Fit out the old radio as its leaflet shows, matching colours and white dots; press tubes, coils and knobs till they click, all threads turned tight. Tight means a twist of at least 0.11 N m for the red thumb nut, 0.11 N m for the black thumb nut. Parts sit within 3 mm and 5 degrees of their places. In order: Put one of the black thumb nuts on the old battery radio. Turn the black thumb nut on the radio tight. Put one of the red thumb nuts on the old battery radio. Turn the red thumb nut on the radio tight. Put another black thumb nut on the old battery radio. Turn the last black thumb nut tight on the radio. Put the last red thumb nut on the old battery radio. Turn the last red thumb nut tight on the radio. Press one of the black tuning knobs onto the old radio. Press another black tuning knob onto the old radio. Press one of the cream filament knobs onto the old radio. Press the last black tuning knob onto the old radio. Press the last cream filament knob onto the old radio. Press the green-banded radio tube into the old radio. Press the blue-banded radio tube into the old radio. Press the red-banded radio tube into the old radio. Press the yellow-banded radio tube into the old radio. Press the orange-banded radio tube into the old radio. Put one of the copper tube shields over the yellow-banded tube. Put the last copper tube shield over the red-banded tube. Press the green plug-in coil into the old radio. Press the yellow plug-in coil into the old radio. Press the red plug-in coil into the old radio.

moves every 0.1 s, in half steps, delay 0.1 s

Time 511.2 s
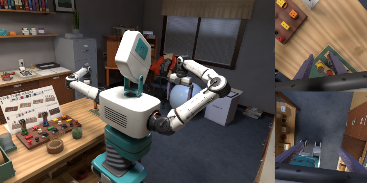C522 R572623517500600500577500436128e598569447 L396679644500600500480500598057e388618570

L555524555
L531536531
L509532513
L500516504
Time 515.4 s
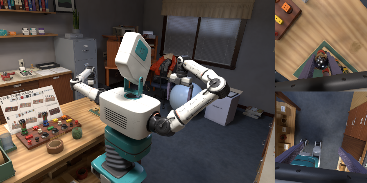C522 R572623517500600500577500436128e597570448 L399680647500600501481499598040e392623575

L429484424
L429486424
L427486424
L427486424e473478426
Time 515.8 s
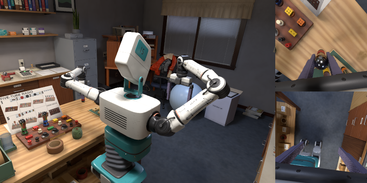C522 R572623517500600500577500436128e597570448 L383677631500600500481500598040e381611557

L427486424
L427486426
L427486424
L429486424
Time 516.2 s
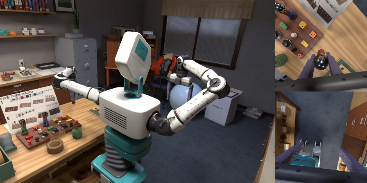C522 R572623517500600500577500436128e597570447 L367674614500600500481500598040e376607541

L429486424
L427486424e495502446
L427484426
L427486424
